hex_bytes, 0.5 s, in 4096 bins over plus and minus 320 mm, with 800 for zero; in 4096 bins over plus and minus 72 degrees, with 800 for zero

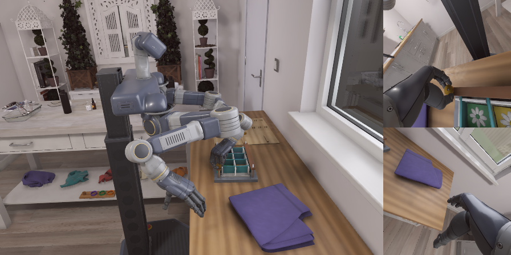R -56 553 649, 0 100 0, 99 0 -14, 96, tips 15 -12 123, 21 106 124, 4 106 125, -13 107 122, -28 104 102. L 94 662 1066, -4 100 -2, 90 4 43, 18, tips 16 -30 124, 24 -64 125, 6 -63 125, -10 -43 56, -22 -42 51. Base. Camera 755, -2 40 92, 100 5 0

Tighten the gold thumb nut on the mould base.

8008008008008008000008008008008008008008008008008008008008008008008007FC7FC803842E9CF7A8057EE7F48028067FF800800800800800800800800800800800800
